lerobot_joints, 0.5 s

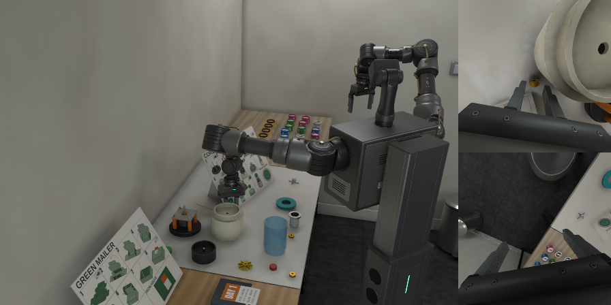R joints 141 32 -132 97 -76 40 144, 517 -326 382, 0 0 -100, 0 100 0, 110. L joints 96 46 -125 101 -68 2 140, 458 402 41, -14 9 -99, 5 100 8, 35. Torso joints 744. Base. Camera -1043 1169 1092, 81 -41 -42, -45 -89 0
{"right_j1.pos": 140.9, "right_j2.pos": 32.3, "right_j3.pos": -132.0, "right_j4.pos": 96.8, "right_j5.pos": -75.6, "right_j6.pos": 39.7, "right_j7.pos": 143.8, "right_grip.pos": 100, "left_j1.pos": 96.3, "left_j2.pos": 46.2, "left_j3.pos": -125.1, "left_j4.pos": 100.6, "left_j5.pos": -68.0, "left_j6.pos": 2.0, "left_j7.pos": 140.0, "left_grip.pos": 31, "t1.pos": 744.3, "forward.pos": 0.0, "left.pos": 0.0, "turn_left.pos": 0.0}

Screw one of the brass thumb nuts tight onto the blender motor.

{"right_j1.pos": 140.9, "right_j2.pos": 32.2, "right_j3.pos": -132.0, "right_j4.pos": 96.8, "right_j5.pos": -75.6, "right_j6.pos": 39.7, "right_j7.pos": 143.8, "right_grip.pos": 100, "left_j1.pos": 95.4, "left_j2.pos": 46.2, "left_j3.pos": -125.2, "left_j4.pos": 100.1, "left_j5.pos": -67.4, "left_j6.pos": 1.5, "left_j7.pos": 139.6, "left_grip.pos": 31, "t1.pos": 744.2, "forward.pos": 0.1, "left.pos": 0.0, "turn_left.pos": 0.0}
